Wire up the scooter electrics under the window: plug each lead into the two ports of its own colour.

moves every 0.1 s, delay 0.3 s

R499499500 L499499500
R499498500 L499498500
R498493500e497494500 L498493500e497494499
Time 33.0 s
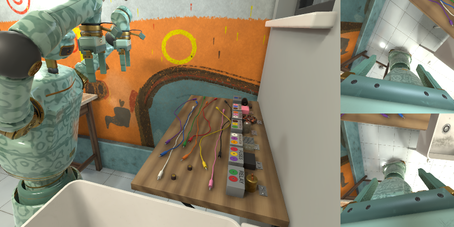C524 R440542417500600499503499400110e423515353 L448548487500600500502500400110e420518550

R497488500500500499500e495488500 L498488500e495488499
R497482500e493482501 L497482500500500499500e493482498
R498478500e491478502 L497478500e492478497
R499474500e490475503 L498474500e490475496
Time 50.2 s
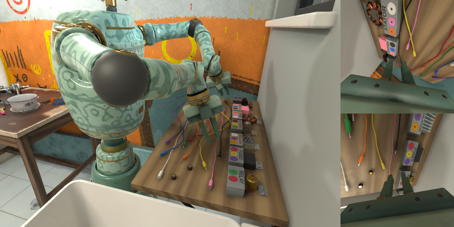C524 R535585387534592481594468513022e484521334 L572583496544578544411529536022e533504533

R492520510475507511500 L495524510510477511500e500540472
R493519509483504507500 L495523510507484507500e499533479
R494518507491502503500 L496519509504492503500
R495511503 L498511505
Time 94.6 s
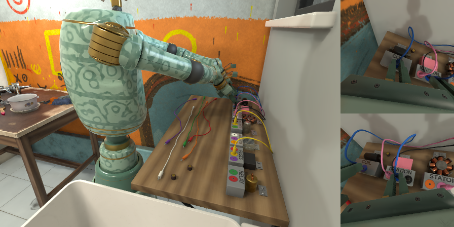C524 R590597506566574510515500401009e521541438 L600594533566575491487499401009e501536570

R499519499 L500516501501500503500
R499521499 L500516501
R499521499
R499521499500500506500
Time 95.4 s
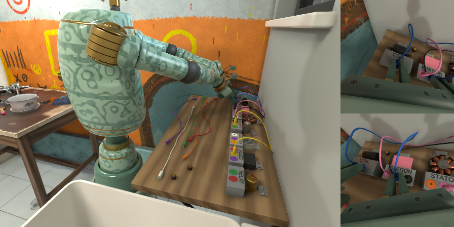C524 R590599506567574510515500401009e519542441 L600596533566574491487500401009e502537569

R499526499
R498524498500500507500
R498524498
hold
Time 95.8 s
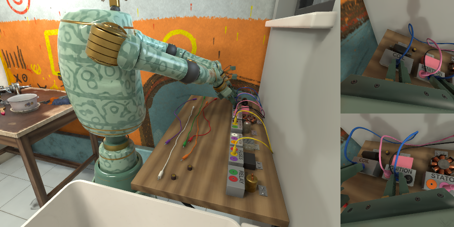C524 R591600506567574509515499401010e518542442 L600596533566574491487500401009e502537569

R498522499
R498516499500501504500
R499508499501500502500e505500492
R499503499501500502500
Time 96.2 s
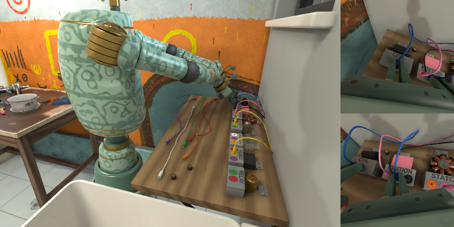C524 R591600506566574509515499401009e518542442 L600596533566574491487500401009e502537569

R499499499500500501500
R499495500 L499516501501500504500
R499489500500500501500
R499481500
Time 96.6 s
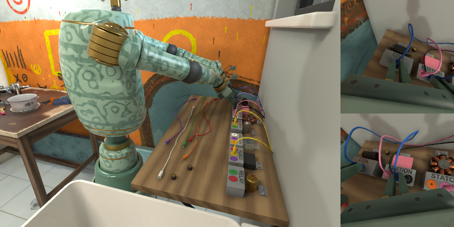C524 R591600506566574510515500401009e520541440 L600596533566575490486499401009e501537570

R500473500
R501466500
R502460502e509480494
R502467501e507482497
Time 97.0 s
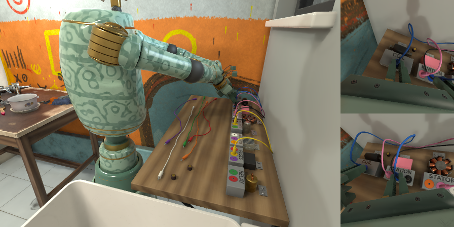C524 R590595506566574510515500401009e522539437 L600596533566575490486499401009e501537570

R502478501e504488498
R502490501
hold
hold
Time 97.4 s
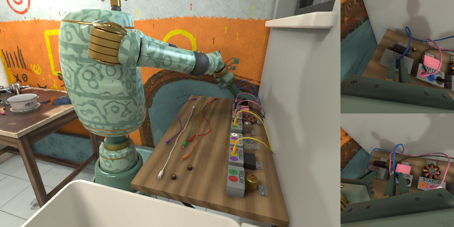C524 R590579506566574510515500401009e526532434 L600596533566575490486499401009e501537569

R502502500
R501504500
R497511500
R493520500
R492532500
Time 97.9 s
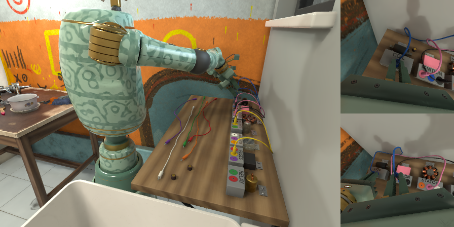C524 R590576506566574510515500401009e527531434 L600596533566575490486499401009e501537569

R492542500
R495540501
R499532500
R505519501
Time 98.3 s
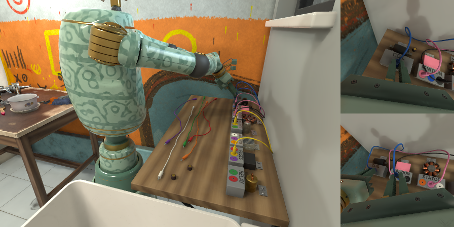C524 R587584506566574510515500401009e526535433 L600596533566575490487499401009e501537569

R510508501
R515503502
R517502502
R518501502
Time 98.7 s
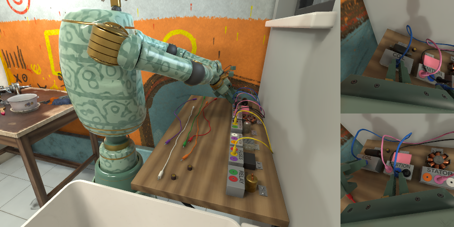C524 R586597506566574510515500401009e522541435 L600596533566575491487499401009e501537569

R517501501
R514501501
R510501501
R502502501
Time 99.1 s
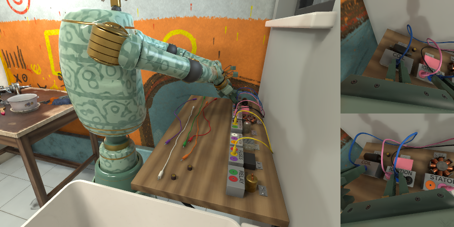C524 R592597506566574510515500401009e520540441 L600596533566575491487499401009e501537569

R494502500
R490502499
R490501499e509501484
R494501499e506499490
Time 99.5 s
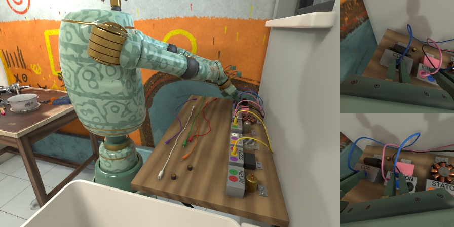C524 R595597507566574510515500401009e518539445 L600596533566575490486499401009e501537569

hold
hold
R501502501
R502502500500501500500
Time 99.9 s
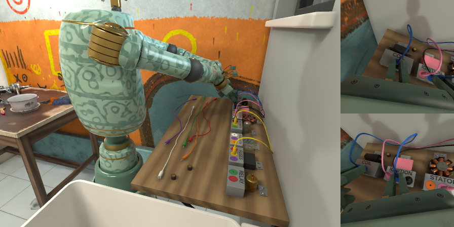C524 R591597506567574510515500401009e521540439 L600596533566575490486499401009e501537570

R506502499500504500500
R510502498500508501500
R510501497500509501500
R507501497500506500500
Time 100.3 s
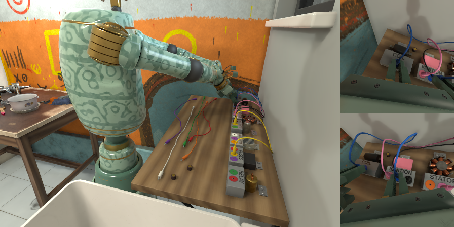C524 R591597506566574510514500401009e521540439 L600596533566575490486499401009e501537570

hold
hold
hold
R500500501499498500500
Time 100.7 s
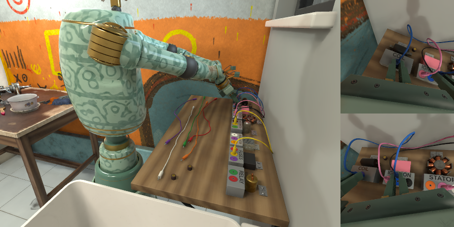C524 R594597505567575503504501400009e517538447 L600596533566575490486499401009e501537569

R497500502499496500500
R495500502499493500500
R493500502500492500500
R495500501500494500500
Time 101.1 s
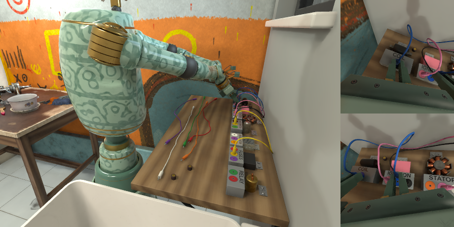C524 R593597505567574504505500400009e517538446 L600596533566575490486499401009e501537570

hold
hold
hold
hold
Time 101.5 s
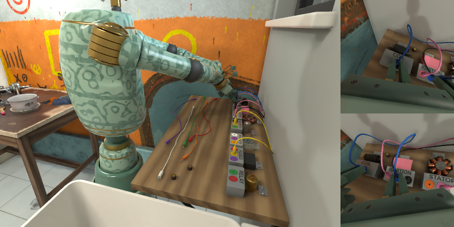C524 R591597506567574510514500401009e521540439 L600596533566575490486499401009e501537570

hold
R503503501
hold
R502502501
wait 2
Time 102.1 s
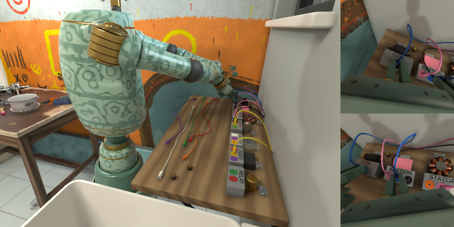C524 R591597506567574510515500401009e521540439 L600596533566575491487499401009e501537570

R501502501500500501500
R501503501
R501505500
R502506500
R502506500500500501500
R502505501
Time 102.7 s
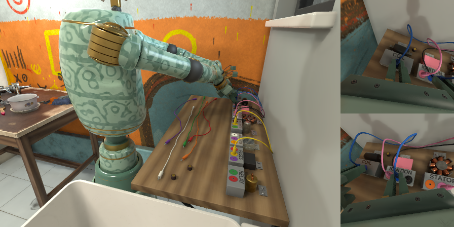C524 R590597506566574510515500401009e521540439 L600596533566575490487499401009e501537570

hold
hold
R501508501
R501511500500500502500
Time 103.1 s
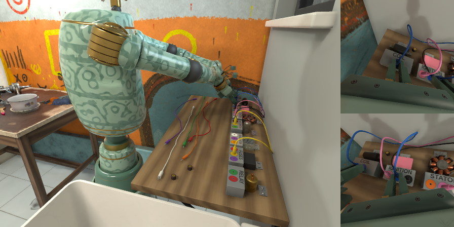C524 R591598506566575510515500401009e520540440 L600596533566575491487499401009e501537569

R501514500500500503500
R501517500500500504500
R501519500
R501521500501500504500
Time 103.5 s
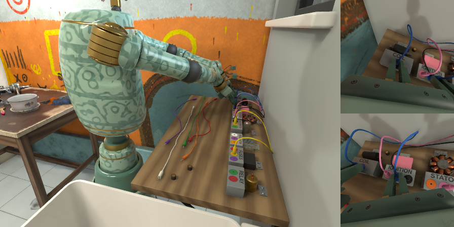C524 R591599506566574509515499401009e520541441 L600596533566575491487499401009e501537569

hold
hold
R501513500501500503500 L500510500500501503500
R502507500501500501500 L500504500500501501500
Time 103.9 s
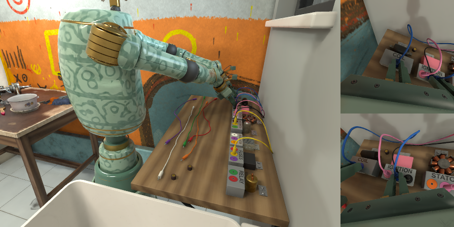C524 R591601506566575509515499401009e518541443 L600596533566574491487500401009e502537569

R502504500 L500501499
R502502500502500500510 L500499499500500500510
R502502500502500499508 L500499499500500500509
hold
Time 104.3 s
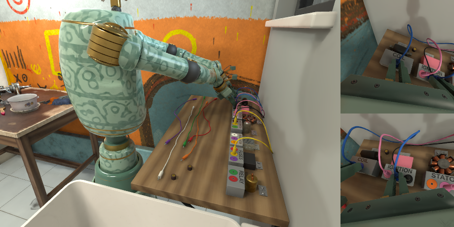C524 R591601506566575508515498401009e519541442 L600596533566574490486500401009e501537570

hold
R499502498 L500499500
R494497498 L495495501
R488489497501500501500 L489488502
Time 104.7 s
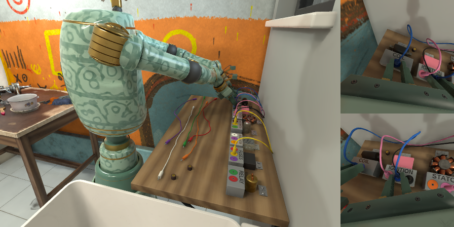C524 R591600507566574509515499401017e520541441 L600596533566574490486500401018e501537570

R479477495 L481478502
R472465495 L476471502
R472459496 L475467503
R477459497e509488487 L477467503
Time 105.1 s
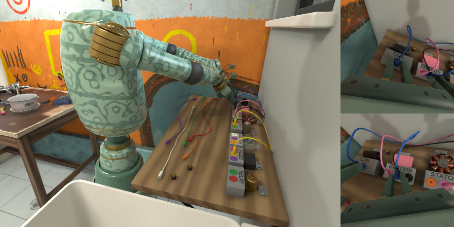C524 R589598506566575510515500401017e522542437 L598594534566574491486500401018e499536573

R484469498 L485475502
R491479498 L492483501
R496489499 L496491500
hold
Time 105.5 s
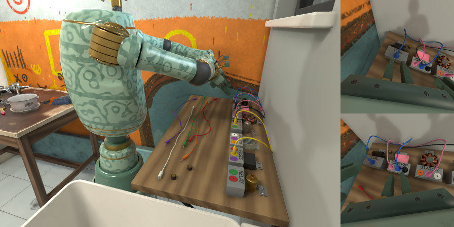C524 R577582504566574510515501401017e527539428 L588580535566574491486500401018e492530581

hold
R499500500
hold
hold
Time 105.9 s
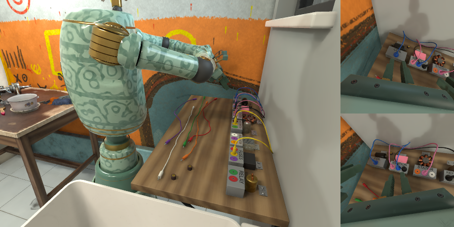C524 R575576504566575510515500401017e528537427 L585576535566574490486500401018e491528583

R499500500
R497499499 L499501499
hold
hold
hold
